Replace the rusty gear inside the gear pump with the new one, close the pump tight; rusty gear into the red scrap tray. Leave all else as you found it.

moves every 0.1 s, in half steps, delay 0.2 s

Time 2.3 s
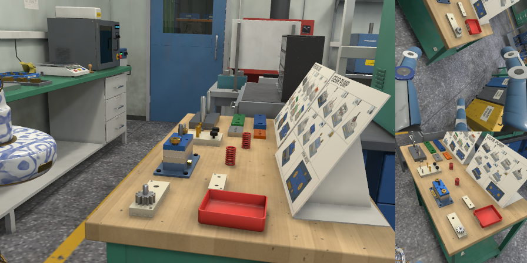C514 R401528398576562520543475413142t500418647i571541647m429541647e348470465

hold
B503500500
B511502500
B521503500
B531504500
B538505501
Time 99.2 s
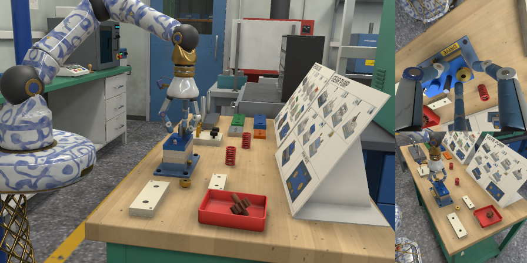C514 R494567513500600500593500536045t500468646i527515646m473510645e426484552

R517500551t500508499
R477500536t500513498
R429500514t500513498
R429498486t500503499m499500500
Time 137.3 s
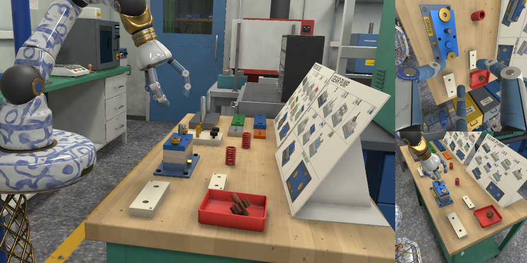C514 R484540489544589493564463432063t500460646i534520646m466520647e404474555

R489476502496502483500i507504500m493504500
hold
hold
hold
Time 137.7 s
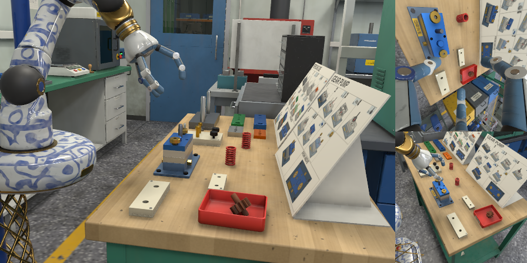C514 R481532490560579490555450433081t500451646i542524647m458524646e393475559

hold
hold
hold
hold
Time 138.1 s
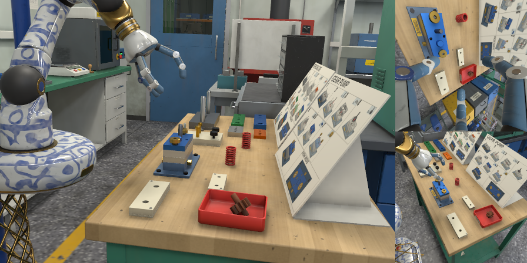C514 R481532489560579489555449433084t500450646i543525646m457525647e393475559

hold
hold
hold
hold
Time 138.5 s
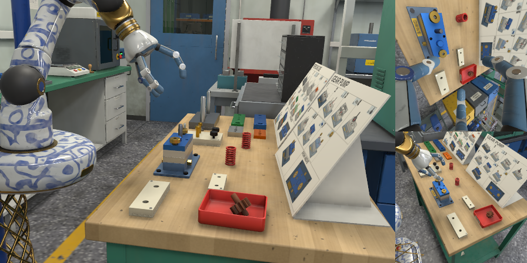C514 R481532489560579489555450433084t500450646i543525646m457525647e393475559

hold
hold
hold
hold
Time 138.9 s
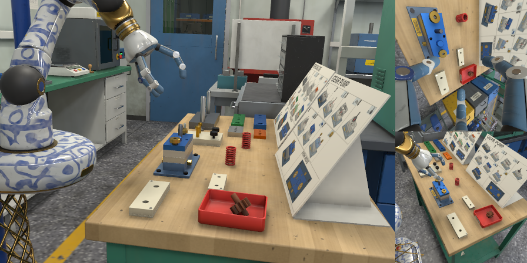C514 R481532489560579489555450433084t500450646i543525646m457525647e393475559

done
